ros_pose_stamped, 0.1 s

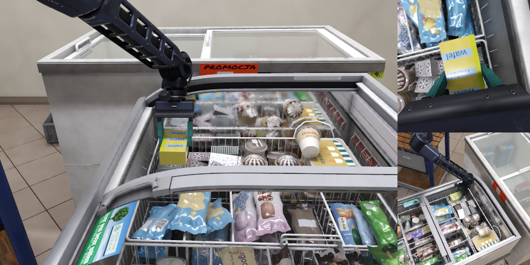R 702 -553 462, -30 -30 -91, -71 71 0, 73. Camera 196 -1238 941, 58 67 -47, 75 -67 -2
pose: {position: {x: 0.7021, y: -0.5527, z: 0.4619}, orientation: {x: 0.374, y: -0.902, z: 0.084, w: 0.199}}
gripper: {position: 0.0728}

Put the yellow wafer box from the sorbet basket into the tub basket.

pose: {position: {x: 0.7012, y: -0.5486, z: 0.4511}, orientation: {x: 0.375, y: -0.902, z: 0.083, w: 0.199}}
gripper: {position: 0.0700}
